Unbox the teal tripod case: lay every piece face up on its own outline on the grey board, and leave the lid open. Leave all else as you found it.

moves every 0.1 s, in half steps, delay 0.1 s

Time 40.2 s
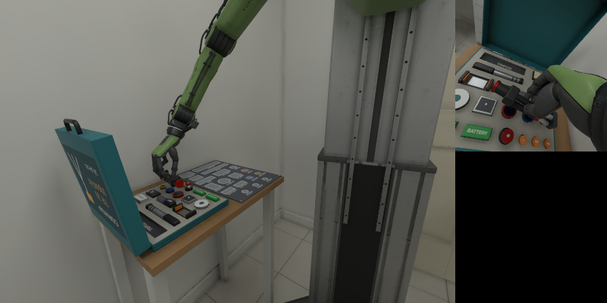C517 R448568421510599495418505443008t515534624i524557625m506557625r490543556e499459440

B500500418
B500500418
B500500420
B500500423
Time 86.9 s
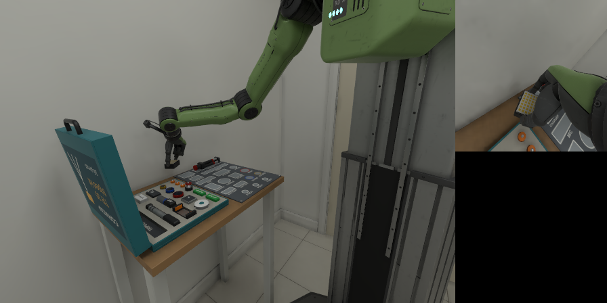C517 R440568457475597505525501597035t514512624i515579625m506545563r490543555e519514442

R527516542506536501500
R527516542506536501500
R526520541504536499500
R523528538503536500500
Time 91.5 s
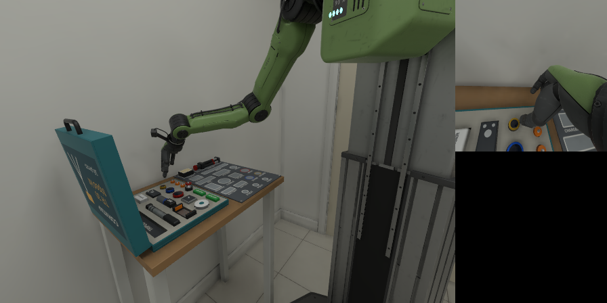C517 R434573440475596487459502591035t515512624i515581625m506543574r490540566e528517443

R480496460504466505500
R481496462504470505500
R488498474502482503500
hold
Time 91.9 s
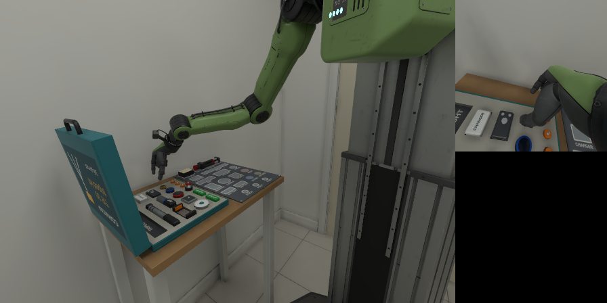C517 R430572432476596484437497578035t515512624i515581625m506543574r490540566e528518442

hold
R500500500500500500500
hold
B500500501
B500500511
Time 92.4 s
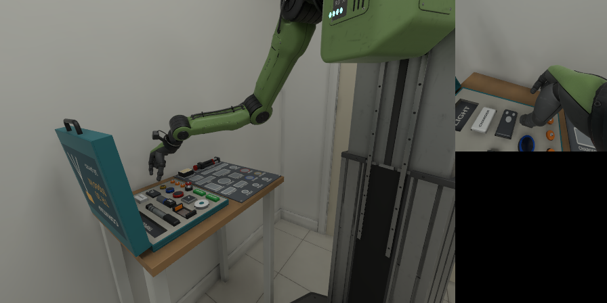C517 R429572430476596483435497576035t515512624i515581625m506543574r490540566e528518441

B500500528
B500500543
R499500496 B500500545
B500500534
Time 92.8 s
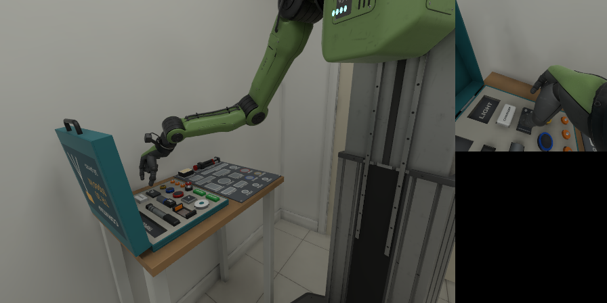C517 R424572417477596481429497570035t515512624i515581625m506543574r490540566e523518437

R500498500 B500500515
R503498505
hold
hold
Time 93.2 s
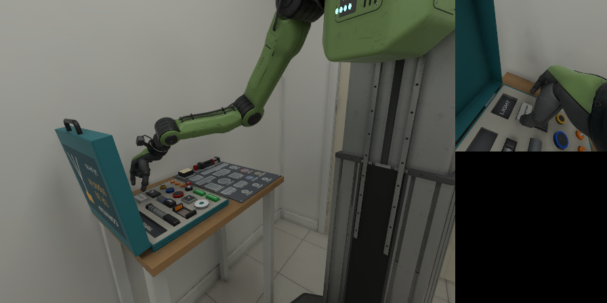C517 R422572409478596480426497567035t515512624i515581625m506543574r490540566e519518433

hold
R499500498
hold
R500500500
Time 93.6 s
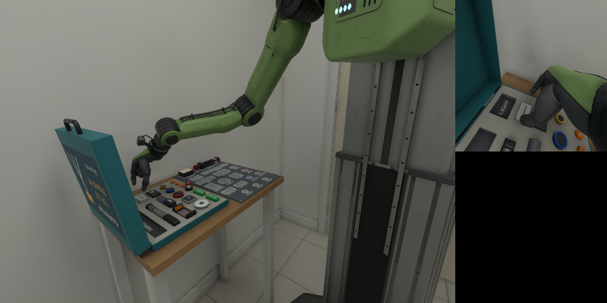C517 R422572410478596481426496567035t515512624i515581625m506543574r490540566e519518433

hold
hold
R499516498499500498500
R499532498498500497500
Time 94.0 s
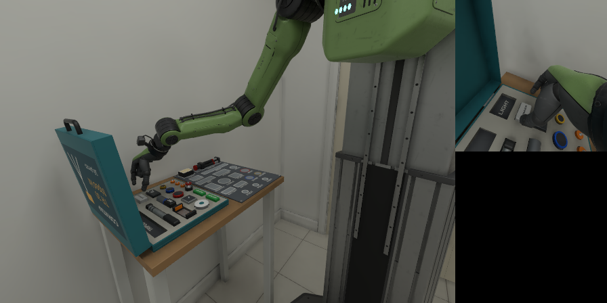C517 R422573410478596480426497567035t515512624i515581625m506543574r490540566e519518433

R499540498496498498500
R499538498496498498500
R500530500
R500518500
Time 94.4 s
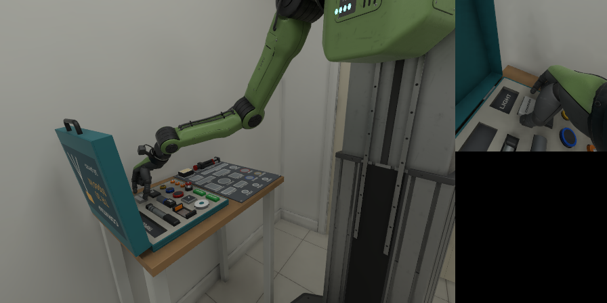C517 R422581409480596478425500566035t515512624i515581625m506543574r490540566e519520430

R502510499
R500508500500500500500
R500504500
R499500498500500500500
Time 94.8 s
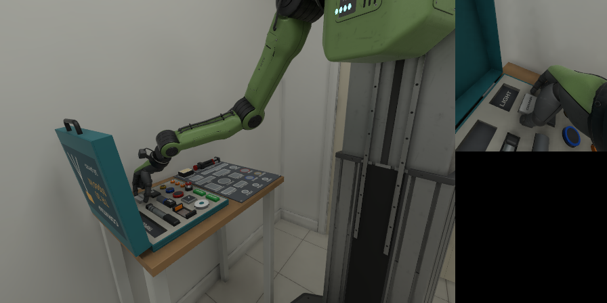C517 R422583409481596478425501566035t515512624i515581625m506543574r490540566e519520429

Rt500505500i500496500
R500500500t500506500i500495500
Ri500495500
Rt500504500i500495500
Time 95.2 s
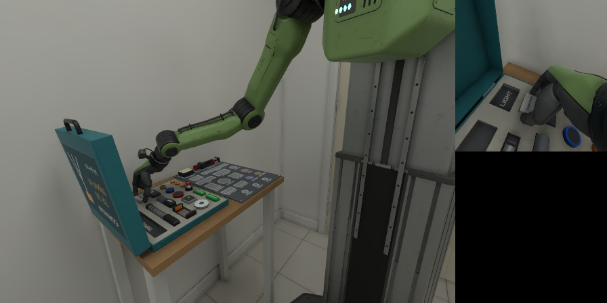C517 R422583409481596478425501566029t515516624i515577625m506543574r490540566e519520428

Rt500499500i500499500
Rt500505499i500494499m500500499r500500499
Rt501512498i501488498m500500497r500500497
Rt501518497i501484497
Rm500500497r500500497
Rt501518497i502483497m500500497r500500497
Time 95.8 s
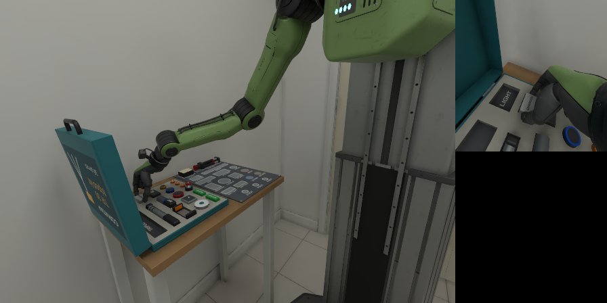C517 R422583409481596478425501566025t515518624i515574625m506543571r490540563e519520428

Rm500500497r500500497
Rm500500497r500500497
Rm500500497r500501497
hold
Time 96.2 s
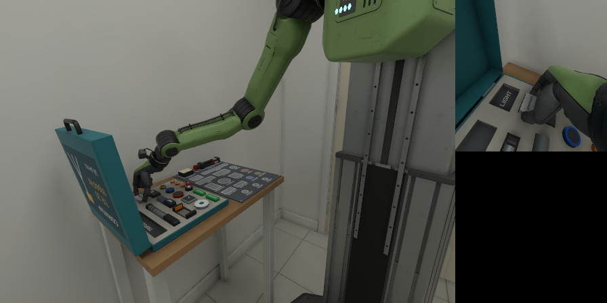C517 R422583409481596478425501566025t515519624i515574625m506544567r490540560e519520428

Rm500500497r500501498
hold
hold
Rm500501498r500501499
hold
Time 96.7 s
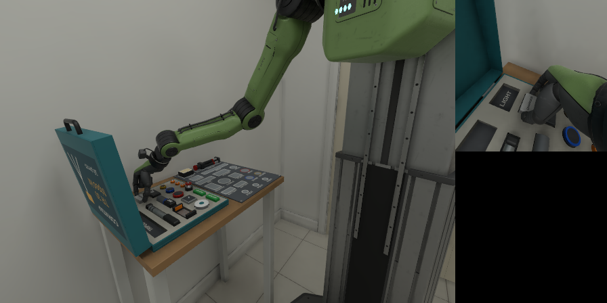C517 R422583409481596478425501566025t515519624i515574625m506544563r490542557e519520428

hold
R500498500
R500494500
R500490500
R502486499501500502500
R503472501
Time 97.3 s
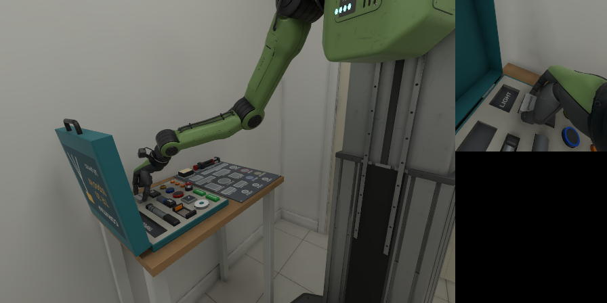C517 R422582409481596478425500566025t515519624i515574625m506545563r490543556e519520429

R502458499504502502500
R500444500505502504500
R502440499505502504500
R502460499
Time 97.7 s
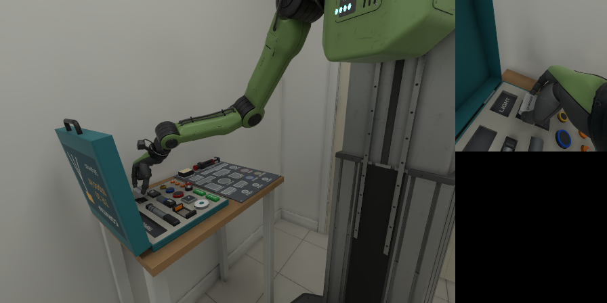C517 R422574409478596480426497567025t515519624i515574625m506545563r490543556e519518432

R499486498501500502500
R499500498
hold
R502500499
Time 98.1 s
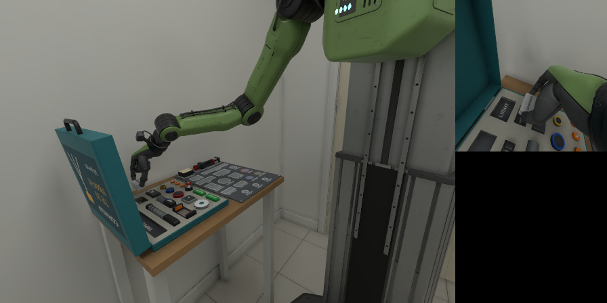C517 R422569409477595481426495567025t515519624i515574625m506545563r490543556e519517434

R502492499e500492500
R502478499e500478500
R500460500e500464500
R500448500e499456503
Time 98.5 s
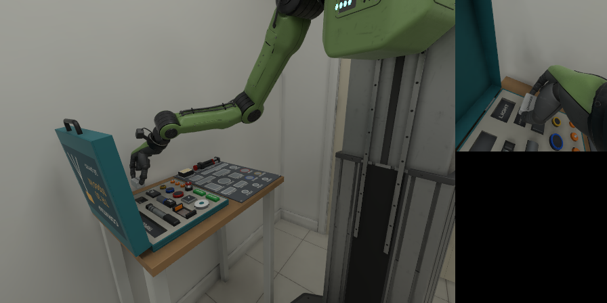C517 R422566409477595481426495567025t515519624i515574625m506545563r490543556e519515434

R500446500e499452503
R501452502e500454500
R501452502e500454500
R500452500e500454500
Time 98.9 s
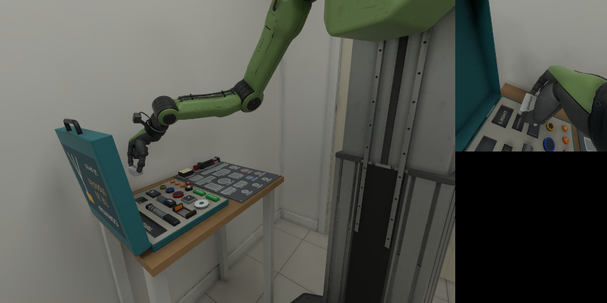C517 R422555409477595482426495567025t515519624i515574625m506545563r490543556e519506435

R500452500e500454500
R500456500e499456498
R500466500e500458496
R500480500e500474496
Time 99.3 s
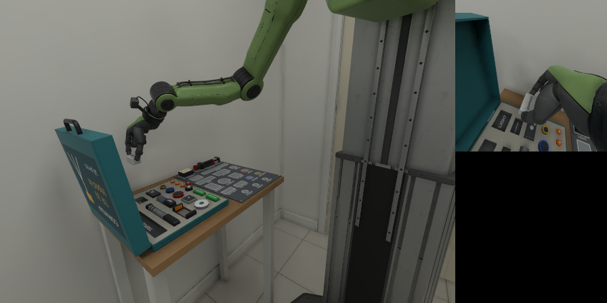C517 R422545409477595482426495567025t515519624i515574625m506545563r490543556e519496435

R500494500
hold
hold
hold
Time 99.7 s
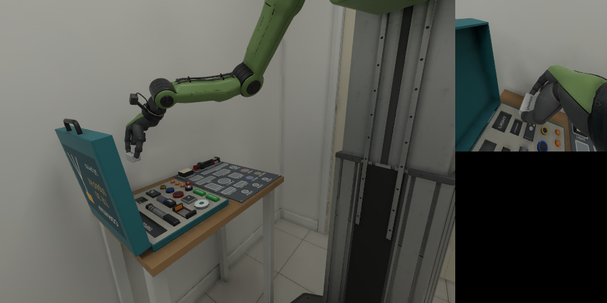C517 R422544409477595481426495567025t515519624i515574625m506545563r490543556e519492434

R511506512499508498500
R521514525498516497500
R530520536497524495500
R533520541494532494500
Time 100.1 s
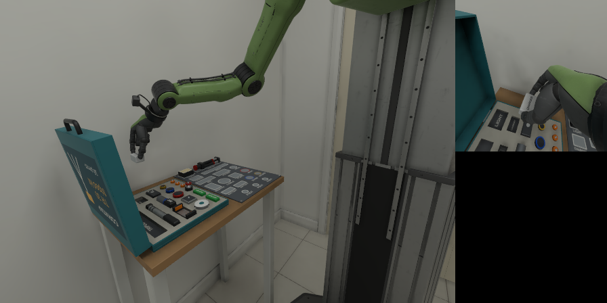C517 R425546413477596482431497572025t515519624i515574625m506545563r490543556e520492436

R534524543494536494500
R534524543496536493500
R534524543497536495500
R534524543498538497500
